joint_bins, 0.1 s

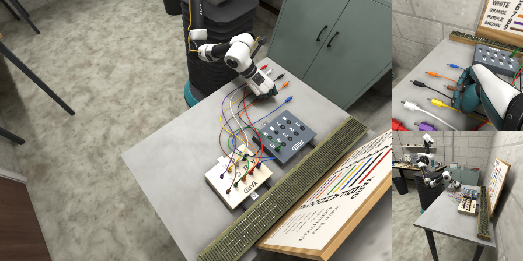R joints 28 22 108 41 -87 25, 561 -239 16, 1 47 -88, 100 -3 0, 5, tips 18 32 107, 18 62 108, 7 43 74, -10 40 66, -21 39 60. Torso joints 270. Base. Camera 829 -791 694, -40 26 -88, 62 78 -5

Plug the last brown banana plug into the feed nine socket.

127 127 126 127 130 126 15 128 128 128 128 128 128 128 128 128 128 128 128 128 128 128 128 128 128 128
